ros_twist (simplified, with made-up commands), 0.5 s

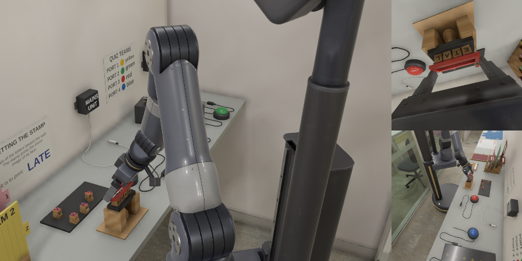R 220 -406 123, 44 -27 -86, 55 83 1, 97. Base. Camera 215 592 853, -20 -86 -48, -98 21 3

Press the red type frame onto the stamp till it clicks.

twist: {linear: {x: -0.007, y: 0.003, z: -0.010}, angular: {x: -0.08, y: -0.12, z: 0.00}}
gripper: {position: 0.087}
cmd_vel: {linear: {x: 0.000, y: 0.000}, angular: {z: 0.000}}
